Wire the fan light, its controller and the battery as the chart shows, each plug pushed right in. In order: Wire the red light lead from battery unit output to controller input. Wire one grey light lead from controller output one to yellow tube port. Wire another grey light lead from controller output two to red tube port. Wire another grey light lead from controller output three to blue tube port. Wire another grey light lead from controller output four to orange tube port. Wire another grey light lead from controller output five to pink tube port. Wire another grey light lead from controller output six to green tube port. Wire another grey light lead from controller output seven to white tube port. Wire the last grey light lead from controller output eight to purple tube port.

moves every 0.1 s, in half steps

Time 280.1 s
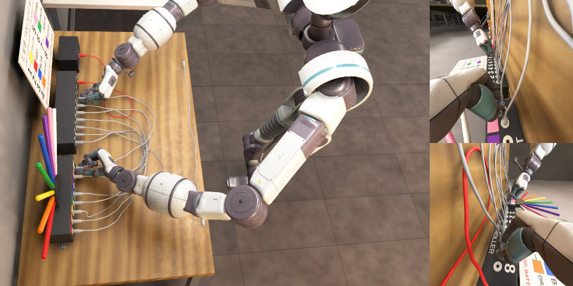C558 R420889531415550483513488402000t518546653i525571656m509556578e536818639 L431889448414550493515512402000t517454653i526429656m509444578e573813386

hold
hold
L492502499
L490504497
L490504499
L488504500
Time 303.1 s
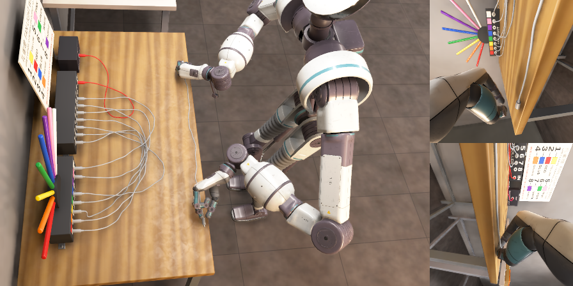C558 R523898597479551584402487483000t519547652i524573654m509556578e610855659 L549887408504550413598513512000t522455652i524429653m508446591e652839378

L496536499498500500500t499507502i499493502m500500502
L496546501i499493501e497514510
L498546502
L498536500t500502500
L500524500
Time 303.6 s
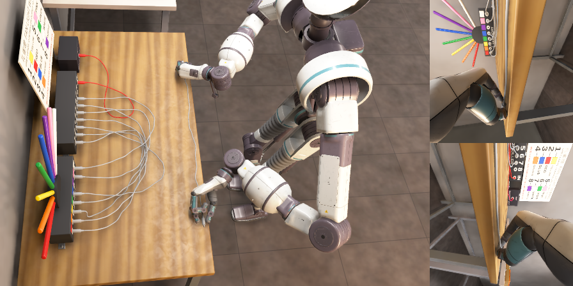C558 R523898597479551584402487483000t519547652i524573654m509556578e610855659 L549897407504549413598513512007t518461653i523421655m509445593e652843381

L500512502
L500508500t504502500
Lt506502500
Lt507502501
Lt508502501
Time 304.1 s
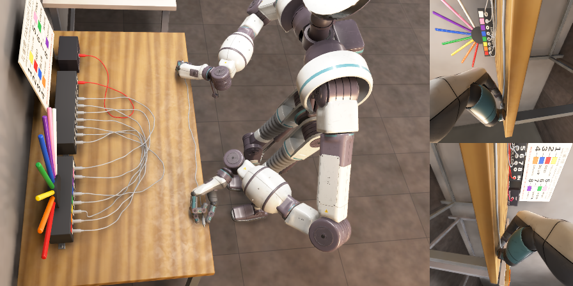C558 R523898597479551584402487483000t519547652i524573654m509556578e610855659 L549898407504549413598513512008t517461652i523421655m509445593e652843381

Lt506498500i501504499m500500499
Lt506491498i502510497m500501496
Lt506485496i503516495
L500508500t506484496i503516495m500500496
Lm500500496
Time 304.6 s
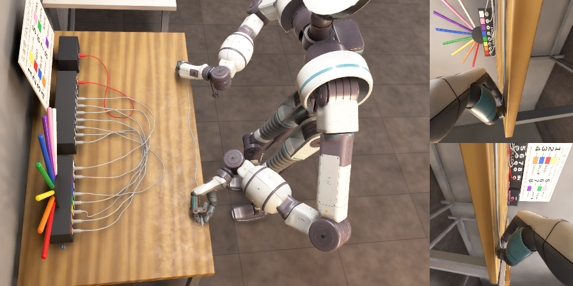C558 R523898597479551584402487483000t519547652i524573654m509556578e610855659 L549897407503548413598514512000t519453650i524426653m509446589e652843381

Lm500500496
Li502514496m500500496
Lm500500496
Lt504490497i503515495m500500496
hold
